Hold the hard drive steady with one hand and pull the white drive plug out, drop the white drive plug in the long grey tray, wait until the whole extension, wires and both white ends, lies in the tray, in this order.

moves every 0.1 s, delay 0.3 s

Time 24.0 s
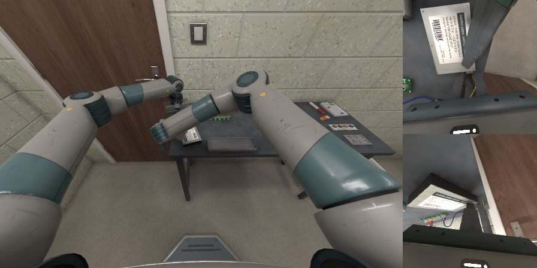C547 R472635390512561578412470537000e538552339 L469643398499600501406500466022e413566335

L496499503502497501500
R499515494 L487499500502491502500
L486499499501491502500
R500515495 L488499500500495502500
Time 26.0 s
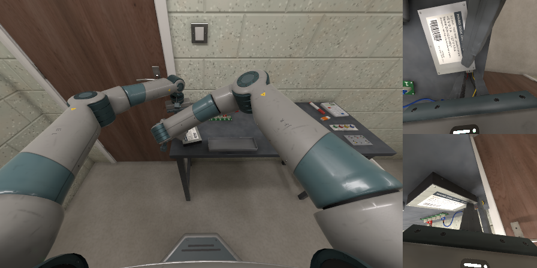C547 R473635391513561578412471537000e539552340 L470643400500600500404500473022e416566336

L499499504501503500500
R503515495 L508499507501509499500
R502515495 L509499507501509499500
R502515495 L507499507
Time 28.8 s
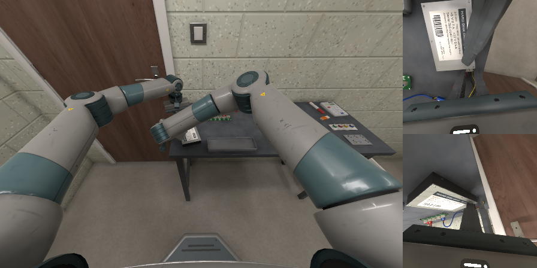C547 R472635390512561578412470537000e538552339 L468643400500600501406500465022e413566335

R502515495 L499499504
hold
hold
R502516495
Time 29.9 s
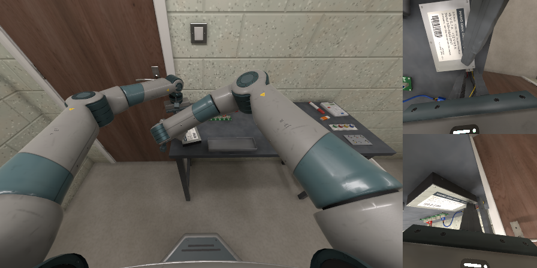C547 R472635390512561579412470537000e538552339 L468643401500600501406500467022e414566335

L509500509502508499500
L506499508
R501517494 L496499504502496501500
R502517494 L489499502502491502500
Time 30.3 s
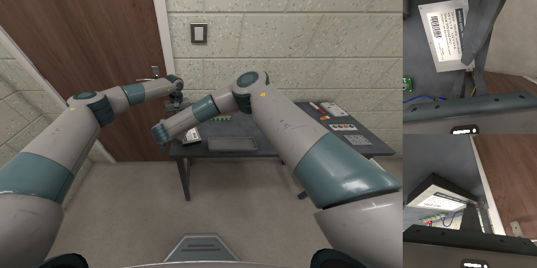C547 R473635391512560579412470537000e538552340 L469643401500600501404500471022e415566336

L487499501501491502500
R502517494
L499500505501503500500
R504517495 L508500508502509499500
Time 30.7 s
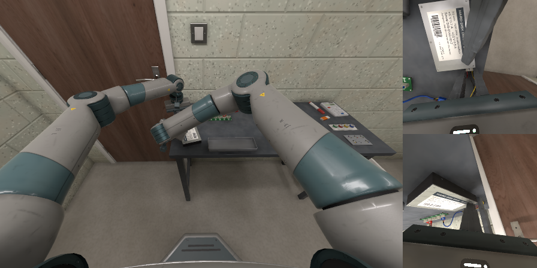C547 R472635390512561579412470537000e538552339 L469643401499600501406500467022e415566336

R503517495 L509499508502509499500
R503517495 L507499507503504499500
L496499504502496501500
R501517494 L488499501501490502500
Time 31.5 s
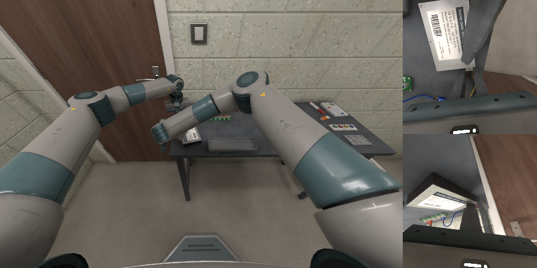C547 R472635390512561579412470537000e538552339 L468643401499600501406500467022e415566336

R503517495 L509499508502509499500
L507499507503504499500
L496499504502496501500
R501517494 L488499501501490502500
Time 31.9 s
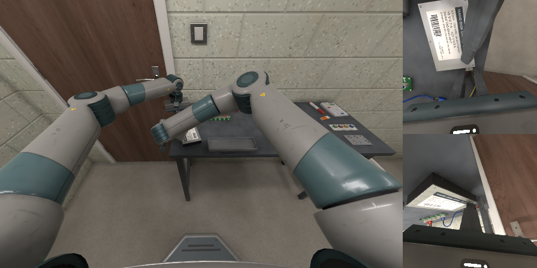C547 R472635391512560579412470537000e538552340 L469643402500600501404500471022e416566336

R502517494 L487499501501491502500
R502517494
L500500505501504500500
R504517495 L508500508502509499500
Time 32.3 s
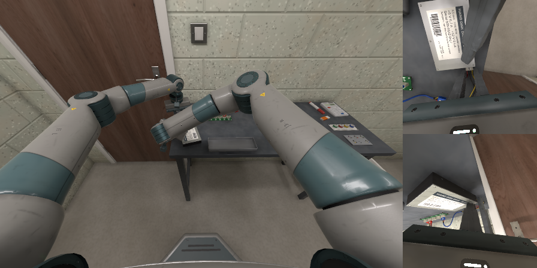C547 R472635390512561579412470537000e538552339 L468643402499600501406500467022e416566336

R503517495 L509500508502508499500
R503517495
L501499505502498500500
R502517494 L496499503502496501500
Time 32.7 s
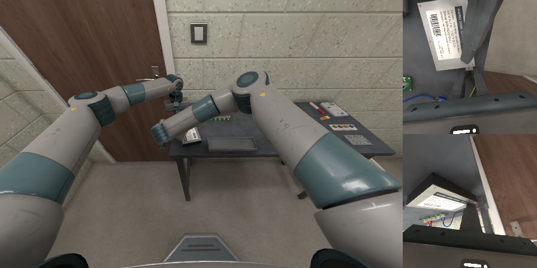C547 R472635391512560579412470537000e538552340 L469643402500600501404500471022e416566336

R503517494 L496499503502496501500
hold
hold
hold
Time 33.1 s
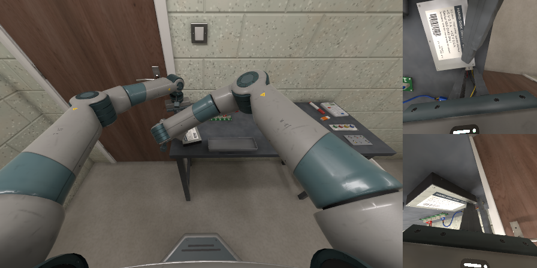C547 R472635391512561579412470537000e538552339 L469643402500600501405500470022e416566336

R503517496 L498499502501499500500
R503517497 L498499500500499500515
L498500500500499500510
hold
hold
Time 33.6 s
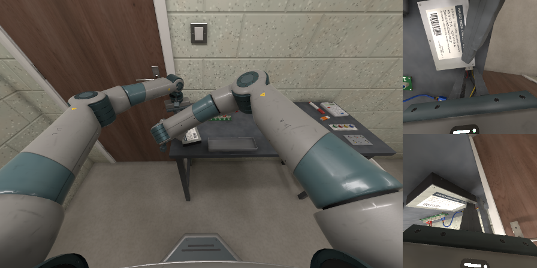C547 R472635391512561579412470537000e538552339 L469643402500600501405500469023e416566336

L501500500
hold
hold
hold
hold
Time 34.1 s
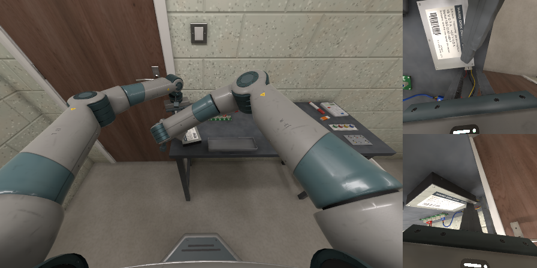C547 R472635391512561578412470537000e538552339 L468643402500600501405500469037e415566336

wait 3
L500501501
L500502502
R502517497
hold
hold
L502500497
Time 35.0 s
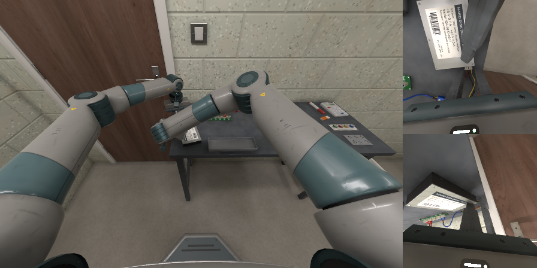C547 R472635391512561578412470537000e538552339 L468643402500600501405500469032e416566336

L503500494499501500500
L504500492499502500500
L504500492499503500500
L503501494
hold
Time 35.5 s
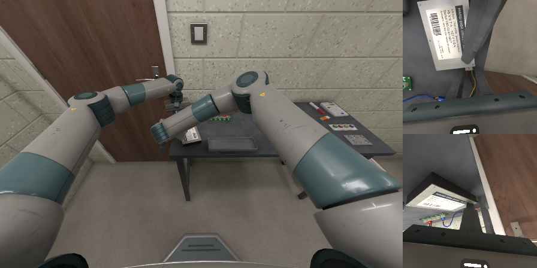C547 R472635391512561578412470537000e538552339 L469643402500600501405500469032e415566336

hold
L500500500499500500468
hold
hold
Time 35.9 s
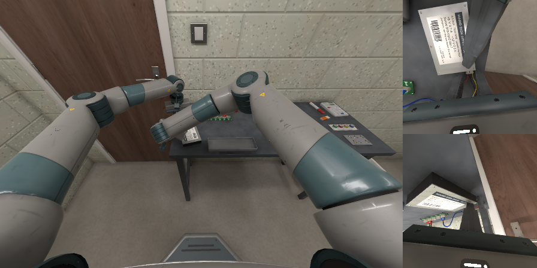C547 R472635391512561578412471537000e538552339 L470643399500600500404500471032e415566336

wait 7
L500500501501500500500
R503516496 L499500502
L499500504
R503516495 L498500505501500500500
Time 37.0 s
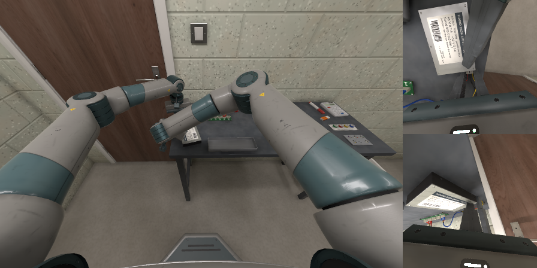C547 R472635391513561578412471537000e538552339 L470643399500600500404500471022e415566336

hold
hold
hold
L498500504
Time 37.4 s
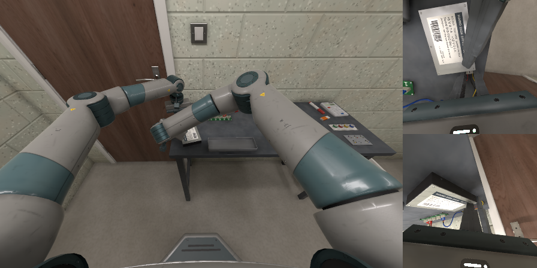C547 R472635391512561578412470537000e538552339 L470643399500600499404500472022e415566336

L494500503502497501500
L491500502502495502500
L490500502501495502500
hold
L500500505501504500500
L510500508502509499500
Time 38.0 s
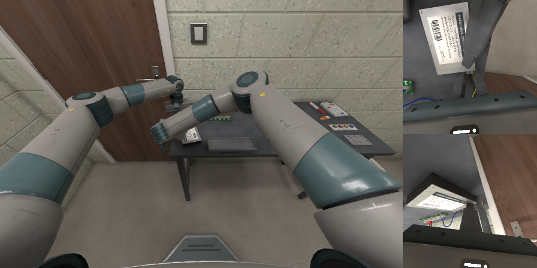C547 R472635391512561578412470537000e538552339 L469643399500600500405500470022e414566335

R503517496 L512500508502509499500
L509500507502504499500
R501517494 L497499502501496500500
L487499500501490501500
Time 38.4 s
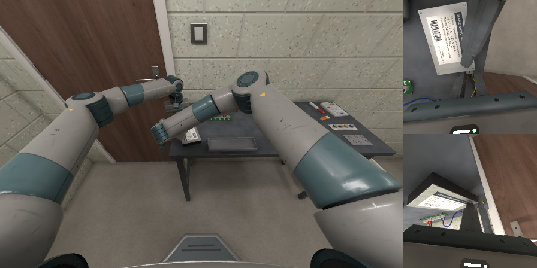C547 R472635391512561579412470537000e538552340 L469643400500600500404500472022e415566336

L487499500501491502500
hold
R503516495 L500500503501503501500
L508500506501509499500
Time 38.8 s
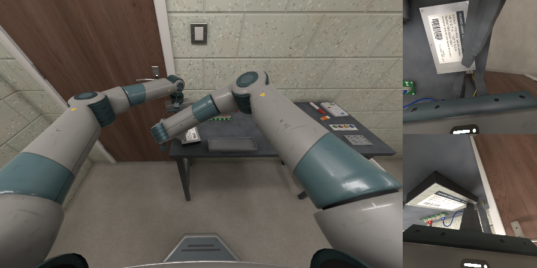C547 R472635391513561579412470537000e538552339 L470643400500600500404500471022e415566336

R502516495 L509500506
R502517495
L497499503502496501500
R501516494 L489499501501491502500
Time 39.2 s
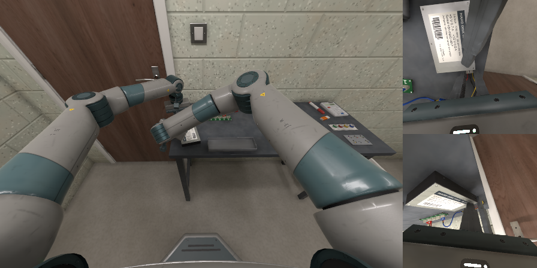C547 R472635391512561579412470537000e538552339 L469643400500600500404500472022e415566336

R502516495 L488499500501491502500
R502516494495500501500 L490500501500495501500
L500499504501503500500
R504516495 L508499506501509499500
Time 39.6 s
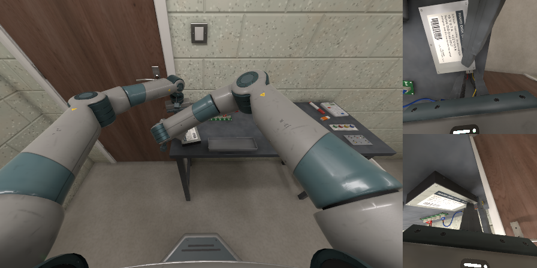C547 R472635391512561579412470537000e538552339 L470643400500600501404500471022e415566336

R503517495 L509499507502508499500
hold
L497499503502496500500
R501517494 L489499501501491502500
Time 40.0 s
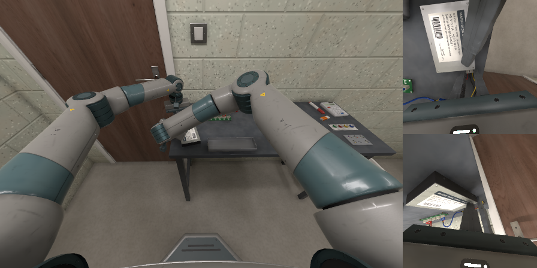C547 R472635391512561579412470537000e538552339 L469643400500600500404500472022e415566336

R502516495 L488499501501491502500
R502516495 L490500501500495502500
L500500504501503500500
R504516495 L509500507501509499500
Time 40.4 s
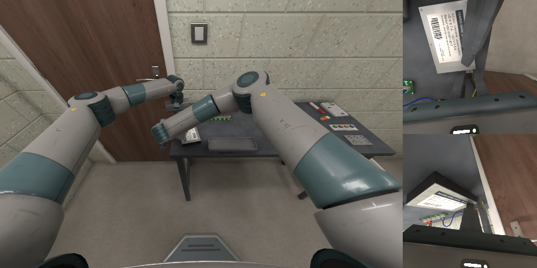C547 R472635391512561579412470537000e538552339 L469643401500600501404500471022e415566336

R503517495
L507499506502504499500
L497499503502496500500
R501516494 L488499501502491502500
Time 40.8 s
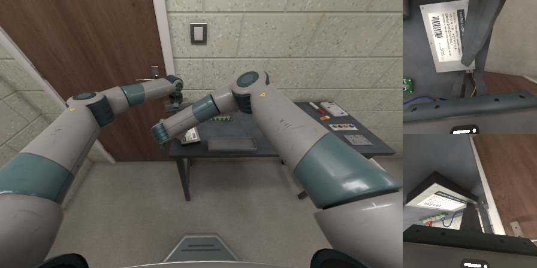C547 R472635391512561579412470537000e538552339 L469643401500600500404500472022e415566336

R502516495 L488499501501491502500
R502516495 L490500501500496502500
L500500504501503500500
R504516495 L509500507501509499500
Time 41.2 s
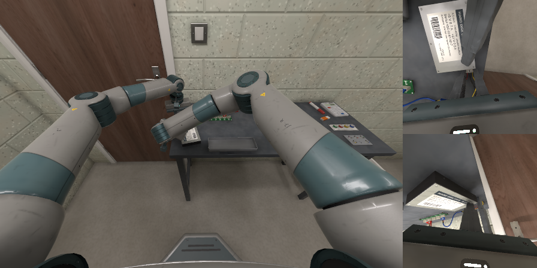C547 R472635391512561579412470537000e538552339 L469643401500600500404500471022e415566336

R503517495 L509500507502508499500
L507499506502504499500
L497499503502496500500
R501516494 L488499500501491502500
